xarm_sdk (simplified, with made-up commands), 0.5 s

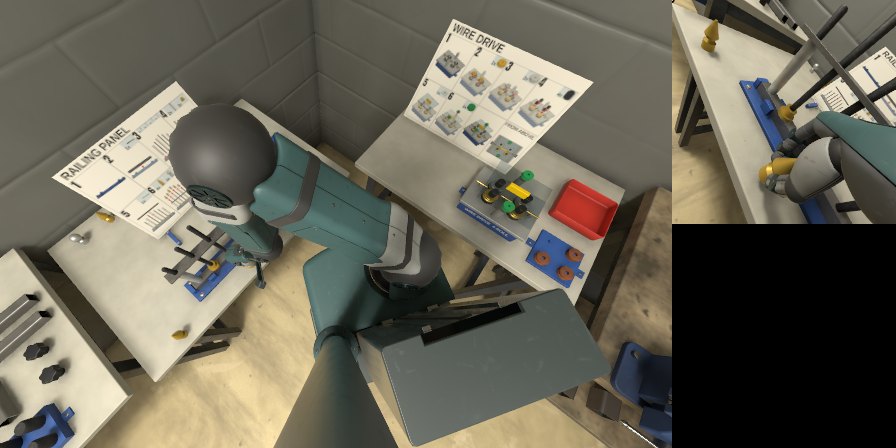R 234 377 46, 0 0 -100, 45 89 0, 14, tips 15 31 124, 24 60 125, 6 59 125. Base. Camera -6 158 814, 35 -10 -93, -28 -96 0
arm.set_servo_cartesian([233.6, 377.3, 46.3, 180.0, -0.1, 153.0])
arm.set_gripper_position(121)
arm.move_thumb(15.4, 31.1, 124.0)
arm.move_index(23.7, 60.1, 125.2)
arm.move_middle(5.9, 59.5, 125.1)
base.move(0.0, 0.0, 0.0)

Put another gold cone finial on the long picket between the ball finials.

arm.set_servo_cartesian([233.0, 370.1, 157.1, 179.1, -0.2, 152.5])
arm.set_gripper_position(2)
arm.move_thumb(15.5, 40.5, 122.0)
arm.move_index(22.5, 54.9, 123.4)
arm.move_middle(6.0, 53.3, 123.2)
